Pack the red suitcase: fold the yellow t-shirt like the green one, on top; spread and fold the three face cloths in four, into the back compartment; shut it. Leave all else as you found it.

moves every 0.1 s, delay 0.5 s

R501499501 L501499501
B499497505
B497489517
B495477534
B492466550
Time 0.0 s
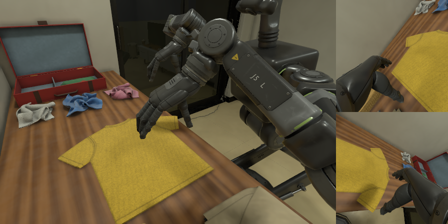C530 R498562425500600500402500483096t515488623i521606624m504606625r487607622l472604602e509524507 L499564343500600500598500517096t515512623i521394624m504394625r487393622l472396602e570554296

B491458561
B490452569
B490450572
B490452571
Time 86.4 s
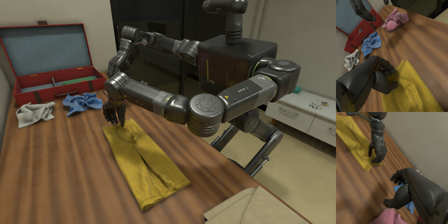C530 R444579465501600500444500417060t515509625i521584625m504584625r487585622l473587609e485548556 L449608415503600495554494416028t515475624i522433626m504432625r487432622l472429610e526566359

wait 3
L500500501499500499500
L499500502497500498500e494490508
L498501502496500498500e493487509
L498502501496500498500
L500504501e496494506
L501503500e498494503
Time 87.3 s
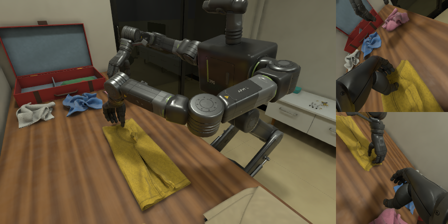C530 R444579465501600500444500417060t515509625i521584625m504584625r487585622l473587609e485548556 L449608415503600495554494416034t515478624i521429625m504429625r488428621l473427609e526566359

L501503500e499495501
L501503500e499496501
L501504500
L501505500
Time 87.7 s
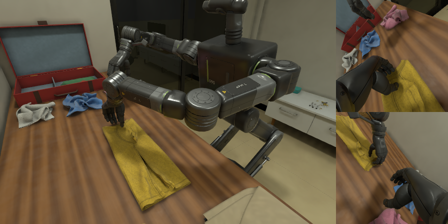C530 R444579465501600500444500417060t515509625i521584625m504584625r487585622l473587609e485548556 L448609416506599490554489417034t515478624i521429625m504429625r488428621l473427609e524563362

L501506500
L502506500
L502504499
L502503499
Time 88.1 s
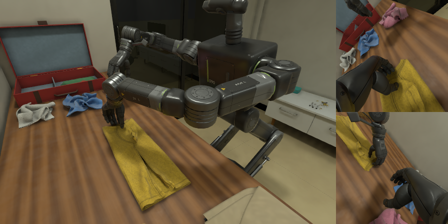C530 R444579465501600500444500417060t515509625i521584625m504584625r487585622l473587609e485548556 L448611416507599490554488417034t515478624i521429625m504429625r488428621l473427610e524561362

Li500499501
hold
Lm501499500
Lt500496500i500502500m500503500r500504500l500503500
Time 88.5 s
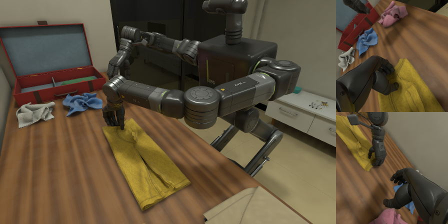C530 R444579465501600500444500417060t515509625i521584625m504584625r487585622l473587609e485548556 L448613416507599490554488417034t515478624i521429625m504429625r488428621l473427609e524561362

Lt500495500i500504500m500505500r500505500l500504500
L502503498l500504500
L503503497t500496500i500504500m500505500r500505500l500505500
Lt500496500i500504500m500505500r500505500l500505500
L503502497t500496500r500505500l500505500
L503502497t500495500i500503500m500505500r500505500l500506500
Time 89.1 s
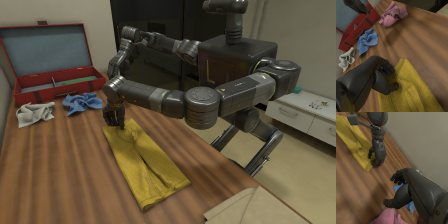C530 R444579465501600500444500417060t515509625i521584625m504584625r487585622l473587609e485548556 L448613416506599491554489417032t515477624i521430625m504430625r488430621l473428610e524562362

Lt500495500i500503500m500505500r500505500l500506500
L503502498t500495500i500503501m500505500r500505500l500506500
L503502498t500494500i500503501m500505500r500505500l500506500
Lt500494499i500504500m500505500r500505500l500506500
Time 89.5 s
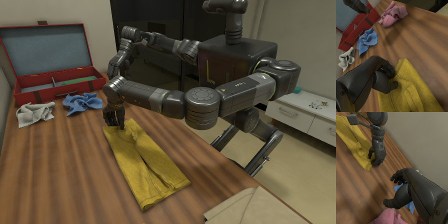C530 R444579465501600500444500417060t515509625i521584625m504584625r487585622l473587609e485548556 L448613416506599490554489417022t515473624i521436625m504436625r488436622l473434610e524562362

L502502498t500493500i500506500m500505500r500505500l500506500
Lt500493500i500506500m500505500r500505500l500506500
Lt500498500i500506500m500505500r500505500l500506499
Li500507499m500506500r500505500
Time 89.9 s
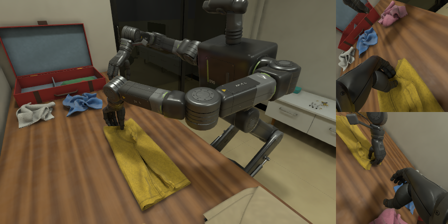C530 R444579465501600500444500417060t515509625i521584625m504584625r487585622l473587609e485548556 L448613415506599490554488417015t515470625i521439625m504441625r488442622l472440610e524562361

Li500507499m500506499r500504500
Li500506498
Lt501490498i500503499m501502499
Lt501483496i499505498m501503498
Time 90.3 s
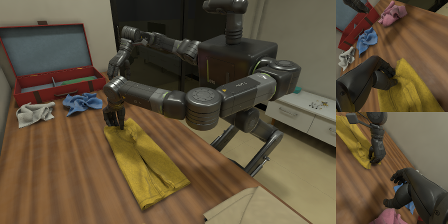C530 R444579465501600500444500417060t515509625i521584625m504584625r487585622l473587609e485548556 L449613414507599490554488417006t515466626i521445626m504447626r487448622l472448610e524562361

Lt502478493i499507497m501504497
hold
Lm500506497
L501499500
L502494500
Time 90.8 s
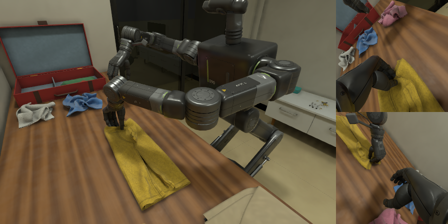C530 R444579465501600500444500417060t515509625i521584625m504584625r487585622l473587609e485548556 L449613415507599490554488417003t515468625i521450625m504451626r487452622l472451609e524562361

L502488499502500501500t502481494
L503481498503500502500
L504477496503500503500
L505476495504500503500
L505478493504500503500e506492489
